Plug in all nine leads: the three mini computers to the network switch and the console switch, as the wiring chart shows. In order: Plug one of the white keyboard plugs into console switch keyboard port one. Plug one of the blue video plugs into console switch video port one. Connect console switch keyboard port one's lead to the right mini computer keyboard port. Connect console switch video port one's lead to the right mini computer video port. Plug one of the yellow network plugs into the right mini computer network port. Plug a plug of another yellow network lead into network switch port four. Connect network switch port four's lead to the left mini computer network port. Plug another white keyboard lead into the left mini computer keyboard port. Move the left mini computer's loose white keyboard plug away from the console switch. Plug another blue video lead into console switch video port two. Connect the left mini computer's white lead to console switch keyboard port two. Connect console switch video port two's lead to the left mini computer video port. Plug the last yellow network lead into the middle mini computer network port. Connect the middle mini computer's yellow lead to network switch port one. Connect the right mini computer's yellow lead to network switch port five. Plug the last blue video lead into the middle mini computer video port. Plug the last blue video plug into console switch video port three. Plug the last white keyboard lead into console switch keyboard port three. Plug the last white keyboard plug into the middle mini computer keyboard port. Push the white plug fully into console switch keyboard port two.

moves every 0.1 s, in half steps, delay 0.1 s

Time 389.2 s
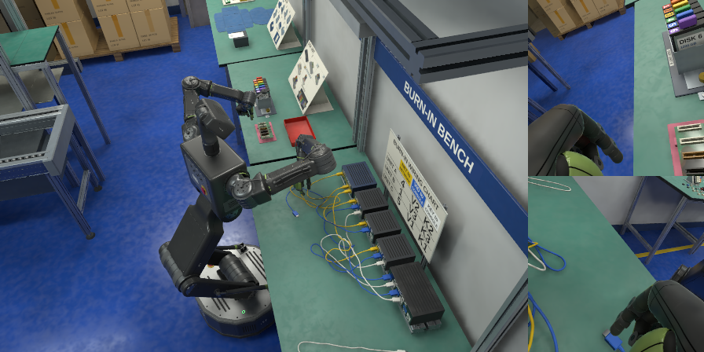C544 R516842569523596481437500423016t515525625i515569626m506544574r490540566l478540559e531766534 L452830701515598509555500417009t515470624i515436625m506457574r490459566l479461560e385768686

R420538489500540500500
R430552489500544500500
R453560493502542501500
R478550495502530501500
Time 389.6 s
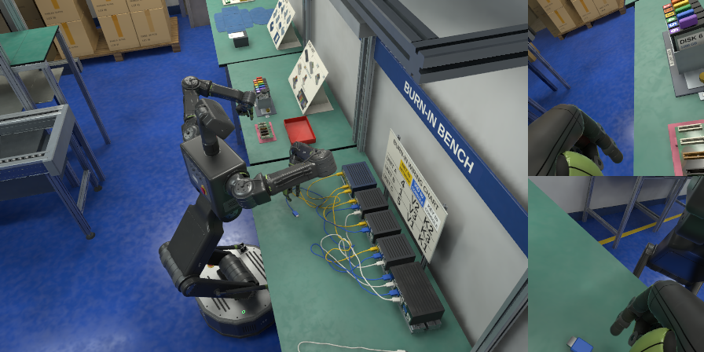C544 R500853568516595475415500447016t515525625i515569626m506544574r490540566l478540559e532773535 L452830701515598509555500417009t515470624i515436625m506457574r490459566l479461560e385768686

R495532498502516501500
R499514497500508500500
R499504497
hold
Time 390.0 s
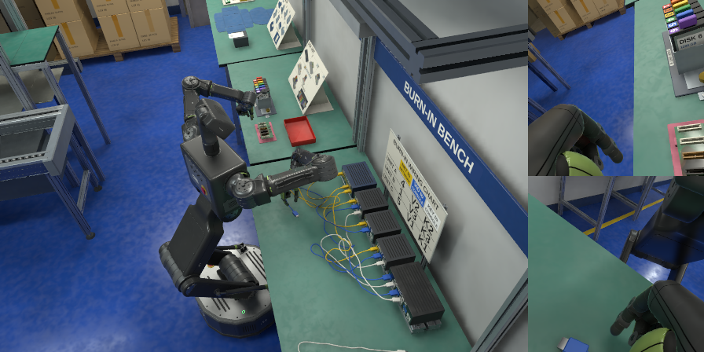C544 R499858568514595474411500454016t515525625i515569626m506544574r490540566l478540559e533776534 L452830701515598509555500417009t515470624i515436625m506457574r490459566l479461560e385768686

hold
R504502491t500498500i500502500
R509506484502498501500
R514516473
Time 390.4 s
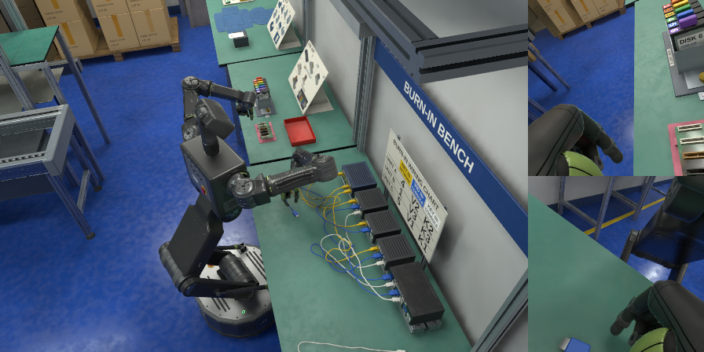C544 R500858567514596474411500453018t515524625i515570626m506544574r490540566l478540559e533776534 L452830701515598509555500417009t515470624i515436625m506457574r490459566l479461560e385768686

R518524469
R513522475
R507518488
R502516496
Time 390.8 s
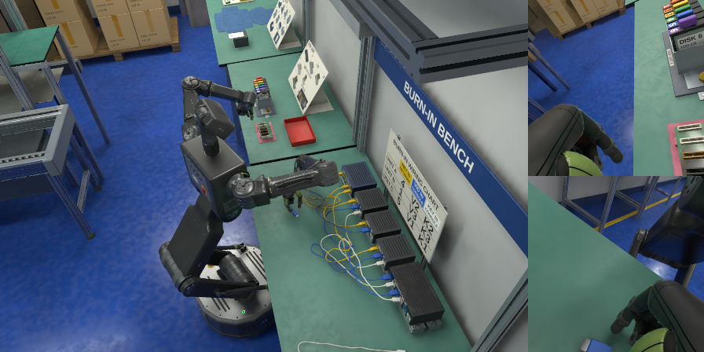C544 R503863562514596474412500453019t515523625i515571626m506544574r490540566l478540559e534778529 L452830701515598509555500417009t515470624i515436625m506457574r490459566l479461560e385768686

R499516497
R499512497
R499506497
hold
